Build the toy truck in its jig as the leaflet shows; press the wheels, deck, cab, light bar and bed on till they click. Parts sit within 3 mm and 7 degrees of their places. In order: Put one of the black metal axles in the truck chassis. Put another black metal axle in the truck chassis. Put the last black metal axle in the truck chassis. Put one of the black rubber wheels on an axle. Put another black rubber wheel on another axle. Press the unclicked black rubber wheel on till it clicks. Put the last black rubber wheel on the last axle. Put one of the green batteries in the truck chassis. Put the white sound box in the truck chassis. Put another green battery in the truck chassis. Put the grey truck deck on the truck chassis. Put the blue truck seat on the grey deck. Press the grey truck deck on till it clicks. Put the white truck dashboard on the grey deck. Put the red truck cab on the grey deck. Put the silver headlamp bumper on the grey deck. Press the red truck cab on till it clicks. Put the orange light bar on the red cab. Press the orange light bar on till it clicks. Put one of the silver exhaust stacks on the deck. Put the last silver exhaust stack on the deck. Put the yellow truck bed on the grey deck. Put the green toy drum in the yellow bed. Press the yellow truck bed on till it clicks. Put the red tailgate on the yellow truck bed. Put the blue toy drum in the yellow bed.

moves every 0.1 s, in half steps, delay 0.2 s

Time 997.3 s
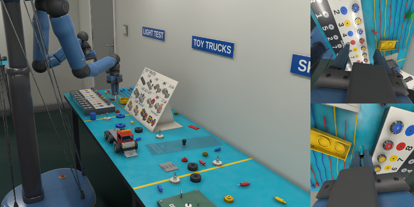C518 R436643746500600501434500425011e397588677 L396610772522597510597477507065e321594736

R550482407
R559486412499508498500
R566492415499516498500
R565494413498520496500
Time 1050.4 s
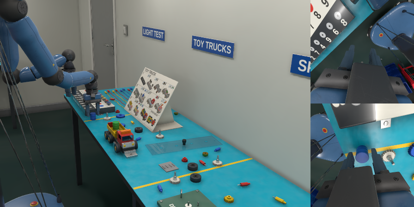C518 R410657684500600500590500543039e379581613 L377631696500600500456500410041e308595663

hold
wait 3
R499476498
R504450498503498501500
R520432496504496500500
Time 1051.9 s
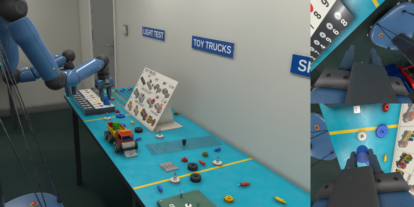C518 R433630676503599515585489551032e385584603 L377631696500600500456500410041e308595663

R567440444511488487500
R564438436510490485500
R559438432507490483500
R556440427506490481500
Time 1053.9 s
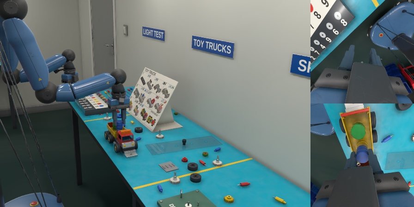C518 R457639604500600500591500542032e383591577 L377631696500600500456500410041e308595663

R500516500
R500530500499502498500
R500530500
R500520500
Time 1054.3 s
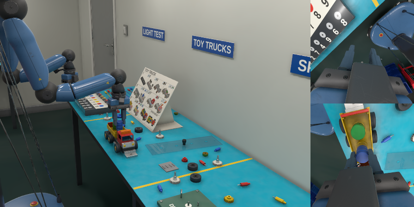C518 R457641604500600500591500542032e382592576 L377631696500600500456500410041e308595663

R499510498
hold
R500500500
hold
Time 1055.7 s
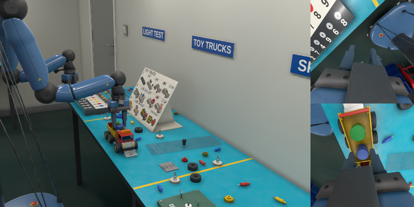C518 R457639604501600500591499541041e382592576 L377631696500600500456500410041e308595663

R508398502509500475529
R503406501509500475500
R499420498507500478500
R497454499505500488500
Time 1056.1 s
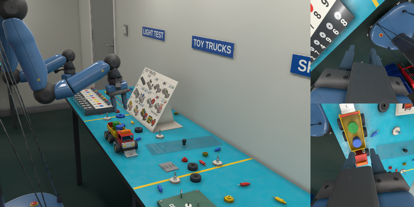C518 R459615605519598507589480541041e380592576 L377631696500600500456500410041e308595663

R500484500
hold
hold
hold
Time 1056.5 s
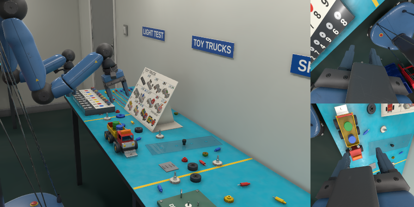C518 R459607604526596509587472540070e380592575 L377631696500600500456500410041e308595663

hold
hold
hold
hold
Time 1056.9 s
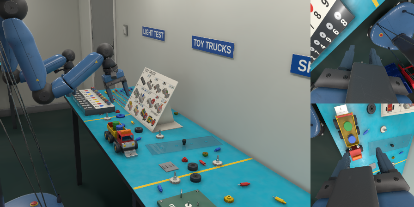C518 R459607605526596509588473540070e380592575 L377631696500600500456500410041e308595663

hold
hold
hold
hold
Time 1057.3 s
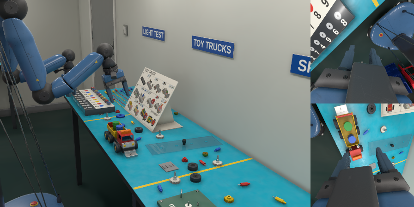C518 R459607605526596509588473540070e380592575 L377631696500600500456500410041e308595663

done
